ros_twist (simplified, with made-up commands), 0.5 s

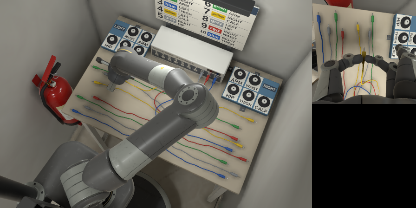R 502 247 127, 6 33 -94, 99 10 10, 4, tips 0 -15 158, 30 96 176, 0 12 161, -30 94 176. Base. Camera 61 -271 1470, 29 21 -93, 52 -85 -3

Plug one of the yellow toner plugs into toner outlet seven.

twist: {linear: {x: 0.102, y: -0.151, z: 0.008}, angular: {x: -0.39, y: -0.42, z: -0.89}}
gripper: {position: 0.000}
thumb: {thumb_x: 0.000, thumb_y: 0.000, thumb_z: 0.000}
index: {index_x: 0.000, index_y: 0.000, index_z: 0.000}
middle: {middle_x: 0.000, middle_y: 0.000, middle_z: 0.000}
ring: {ring_x: 0.000, ring_y: 0.000, ring_z: 0.000}
cmd_vel: {linear: {x: 0.000, y: 0.000}, angular: {z: 0.000}}
